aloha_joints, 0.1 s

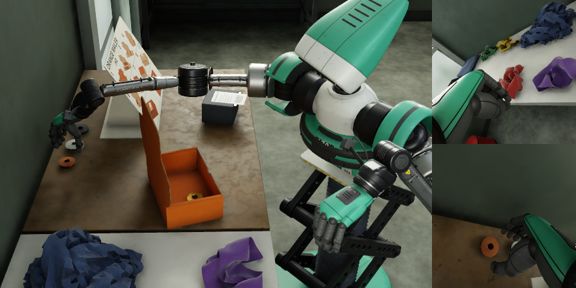R joints 99 49 -72 47 46 -80 60, 672 -551 68, 0 1 -100, 46 -89 0, 60, tips 15 9 125, 21 84 126, 4 84 125, -13 85 122, -27 86 110. L joints 59 60 -7 118 67 -95 22, 516 301 204, 17 -3 -99, -97 17 -17, 0, tips 15 -44 124, 21 -54 126, 4 -50 125, -12 -51 122, -28 -53 109. Torso joints 169. Base. Camera 1242 797 1011, -54 -63 -56, -76 65 1
[1.038, 1.041, -0.122, 2.067, 1.164, -1.661, 0.385, 0.00, 0.015, -0.044, 0.124, 0.021, -0.054, 0.126, 0.004, -0.050, 0.125, -0.012, -0.051, 0.122, -0.028, -0.053, 0.109, 1.736, 0.849, -1.262, 0.823, 0.811, -1.402, 1.045, 0.62, 0.015, 0.009, 0.125, 0.021, 0.084, 0.126, 0.004, 0.084, 0.125, -0.013, 0.085, 0.122, -0.027, 0.086, 0.110, 0.169, 0.000, 0.000, 0.000]

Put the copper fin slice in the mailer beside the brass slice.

[1.039, 1.040, -0.124, 2.065, 1.163, -1.660, 0.384, 0.00, 0.016, -0.046, 0.124, 0.021, -0.051, 0.125, 0.004, -0.049, 0.125, -0.012, -0.051, 0.122, -0.028, -0.053, 0.109, 1.713, 0.819, -1.261, 0.770, 0.807, -1.361, 1.042, 0.70, 0.015, 0.005, 0.125, 0.021, 0.088, 0.126, 0.004, 0.088, 0.125, -0.013, 0.089, 0.122, -0.027, 0.090, 0.109, 0.169, 0.000, 0.000, 0.000]
